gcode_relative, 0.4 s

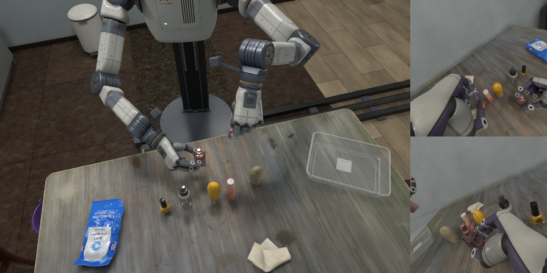R 655 67 98, -5 91 -42, 100 6 0, 15, tips 15 29 124, 23 60 125, 5 58 126, -10 43 56, -22 42 51. L 652 175 238, -4 -23 -97, -100 0 4, 6, tips 18 -31 108, 19 -59 108, 6 -45 63, -10 -43 56, -22 -41 51. Base. Camera 1157 131 888, -60 -5 -80, 0 100 -6

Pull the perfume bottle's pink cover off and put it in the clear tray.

T1 G91 G1 X0.5 Y-0.4 Z-16.5 A0.0 B0.0 C0.0 S0.7
T1 M100 (thumb) -1.1 -0.7 0.9
T2 G91 G1 X-1.1 Y93.3 Z-5.4 A1.6 B2.2 C5.2 S0.0
T2 M100 (thumb) 0.3 -1.2 -0.7
T2 M100 (index) -0.5 -0.4 1.1
